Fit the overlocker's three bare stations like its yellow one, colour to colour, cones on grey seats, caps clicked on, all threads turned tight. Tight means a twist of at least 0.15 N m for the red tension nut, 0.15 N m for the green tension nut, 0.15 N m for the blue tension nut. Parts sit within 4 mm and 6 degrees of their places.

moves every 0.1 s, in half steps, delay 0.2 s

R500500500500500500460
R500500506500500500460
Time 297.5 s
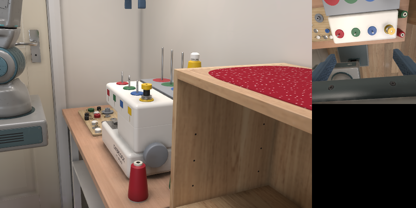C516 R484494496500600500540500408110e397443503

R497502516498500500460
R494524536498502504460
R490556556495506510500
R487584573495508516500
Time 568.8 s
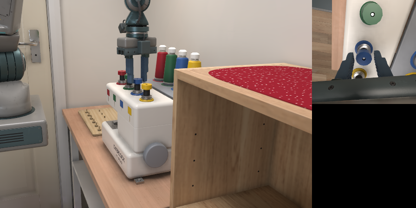C516 R486547487500600500578500562038e408449479

hold
hold
R500500500
R500500500500508500500
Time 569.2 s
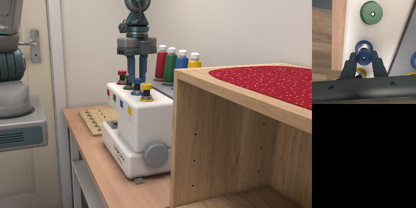C516 R486547487500600500578500562027e408449479

R500500500500544500500
R500500500500584500500
R500500500500608500500
R500500500500614500500
R500500500500614500500
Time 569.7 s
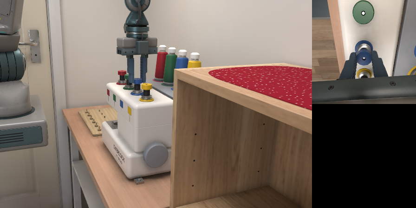C516 R486547487500600500592500538027e408449481

R500500500500614500500
R500500500500614500500
R500500500500616500500
R500500500500616498500e499498510
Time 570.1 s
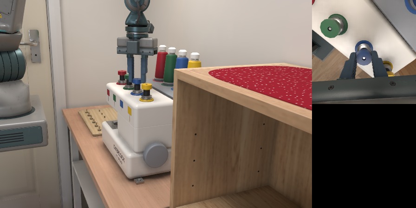C516 R486547487500600500588500453027e408448486

R500500500500614498500
R498500500500614498500
R498500500500614500500
R498500500500614500500
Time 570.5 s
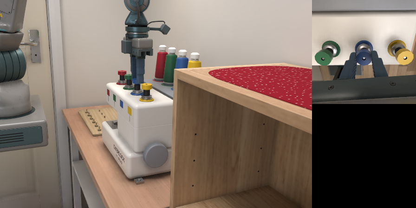C516 R486547487500600500538500408027e408447488

R498500502500614500500
R498500502500614500500
R498500502500614500500
R498500502500614498500
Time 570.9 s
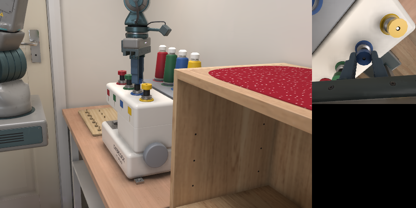C516 R486547487500600500453500412027e409447492

R500500502500614498500
R500500502502614498500
R500500502502614498500e500500504
R500500502502616498500
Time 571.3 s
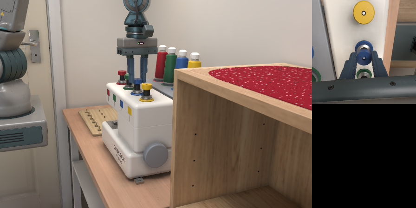C516 R486547487500600500404500471027e409447494

R500500502502616498500
R500500502500614498500
R500500502500606498500
R500500502500570498500
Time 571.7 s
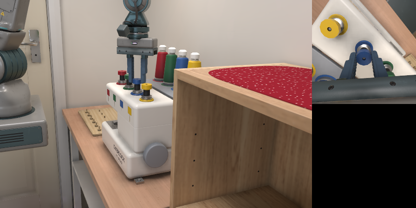C516 R486547487500600500412500547027e409447496

R500500502500530498500
hold
hold
R500500502500500500511
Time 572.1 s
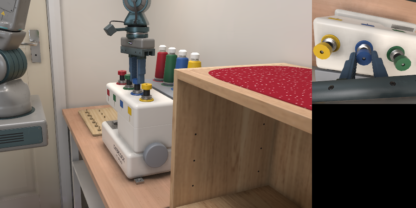C516 R486547487500600500438500579027e409447497

hold
hold
hold
R500498498500492500500
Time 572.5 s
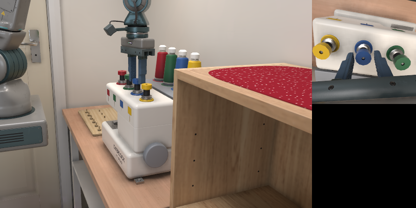C516 R486547487499600500439500579038e410447497

R500498500500456500500
R500500500500416500500
R500500500500392500500
R500500500500386500500
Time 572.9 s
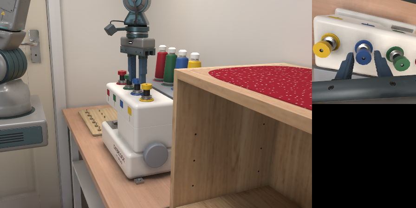C516 R486547487500600500425500566038e409447496

R500500500500384500500e497500484
R500500500500384500500
R500500498500386500500
R500500500500386500500
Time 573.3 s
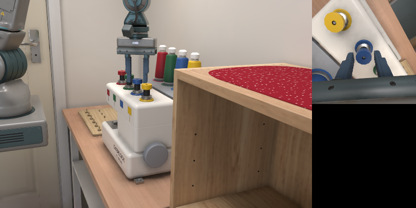C516 R486547487500600500400500504038e409447495

R500500500498386500500
R500500500498386500500
R500500500500386500500
R500500500500386502500
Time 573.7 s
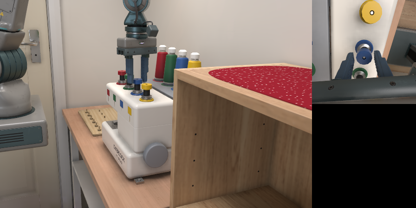C516 R486547487500600500434500425038e409447492

R500500498500386502500e499502482
R500500500498386500500
R500500500500386500500
R500500502500386500500
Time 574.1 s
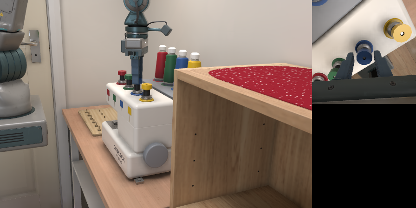C516 R486547487500600500506500400038e408447489

R500500500500386500500
R500500498500386500500e497504480
R500500500500386500500
R500500500500386500500
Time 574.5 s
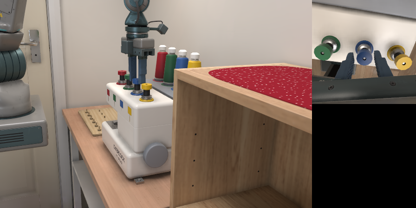C516 R486547487500600500575500433038e408448486

R500500500498386500500
R500500500498386500500
R500500500500386500500e500506472
R500500500500392500500
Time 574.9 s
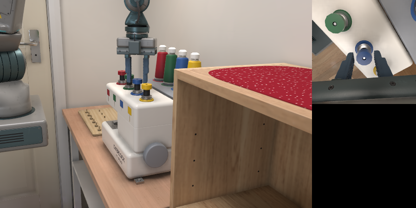C516 R486547487500600500600500505038e408448483

R500500498500430500500
R500500500500470500500
hold
hold
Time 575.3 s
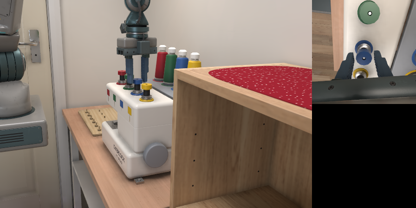C516 R486547487500600500579500561038e408449479

hold
R500500500500500500462
hold
hold
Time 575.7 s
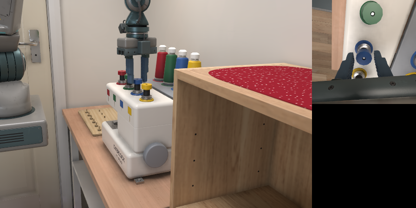C516 R486547487500600500579500562027e408449479

hold
R500500500500524500500
R500500500500566500500
R500500500500600500500
R500500500500612500500
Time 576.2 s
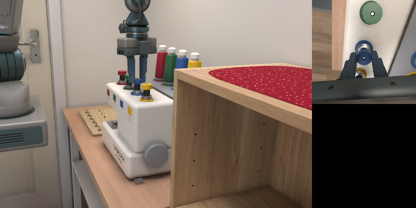C516 R486547487500600500584500554027e408449480

R500500500500612500500
R500500500500614500500
R500500500500614500500
R500500500500614500500
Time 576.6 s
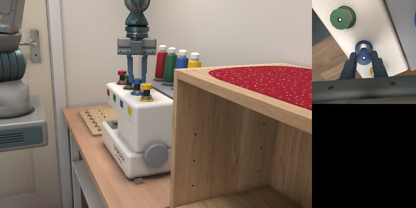C516 R486547487500600500600500491027e408448484

R500500500500614498500e499498510
R500500500500614498500
R500500500500614498500
R500500500500614498500
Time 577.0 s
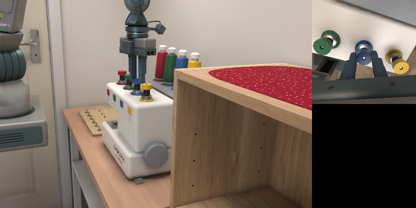C516 R486547487500600500564500423027e408448487

R500500500500614498500
R500500502500614498500
R500500502500614500500
R500500502500614498500
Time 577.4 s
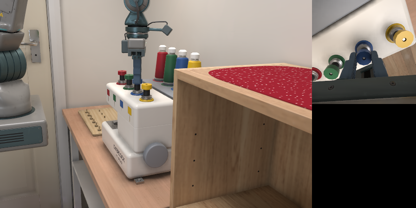C516 R486547487500600500491500400027e409447490

R500500502500612498500
R500500502502612498500
R500500502502614498500
R500500502502614498500e500500504
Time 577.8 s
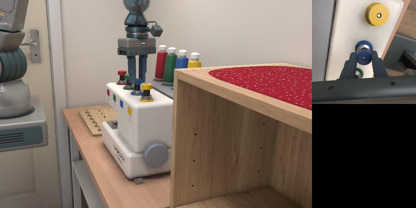C516 R486547487500600499424500436027e409447493

R500500502502614498500
R500500502502614498500
R500500502500614498500
R500500502500616500500
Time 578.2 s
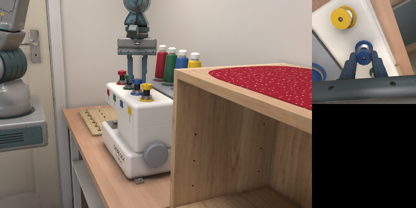C516 R486547487500600500400500508027e409447494

R500500500500616500500
R498500500500618500500
R498500500500594498500
R498500500500552498500
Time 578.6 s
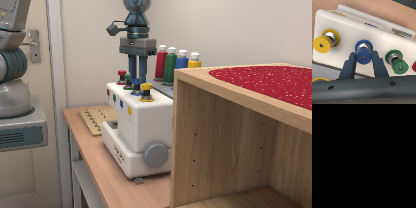C516 R487547487499600500442500581030e410447497

hold
hold
hold
R498500500500498502514
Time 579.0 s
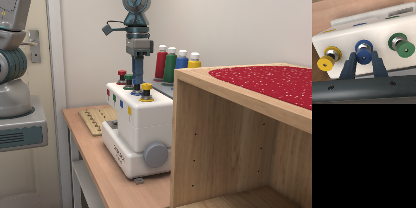C516 R487547487501600500472500596028e409447498

hold
hold
hold
R500492500
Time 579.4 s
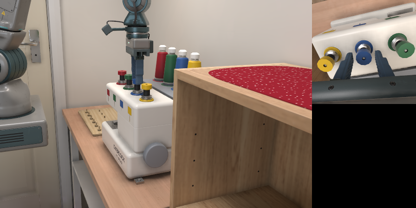C516 R486547487500600500471500596042e410447498

R500476500
R490454495500500500540
R471436488500500500540
R443434476500500498540
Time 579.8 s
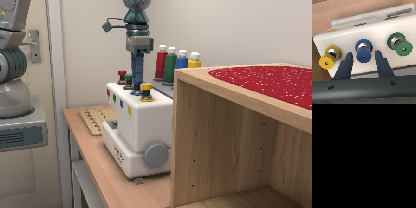C516 R486543487500600500471500596043e407446498

R416452465500500500537
R406474460
R412484462
R432488472
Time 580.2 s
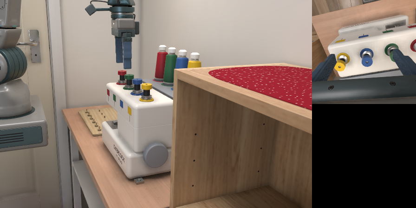C516 R472533480500600500471500596110e392443500

R453490481
R477496489
R492498496500500500500
R498500498
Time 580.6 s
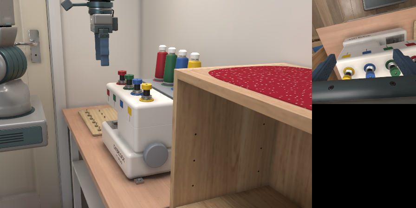C516 R462531476500600500471500596110e384442501

R500500500
hold
hold
hold
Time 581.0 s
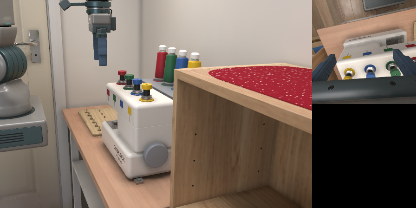C516 R461531476500600500471500596110e382442502

hold
hold
hold
hold
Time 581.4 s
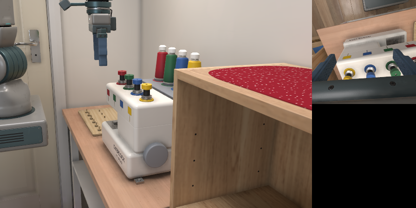C516 R461531476500600500471500596110e383442502

hold
hold
hold
hold
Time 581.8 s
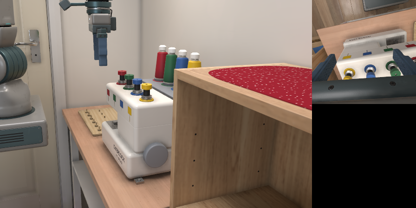C516 R461531476500600500471500596110e383442502

done
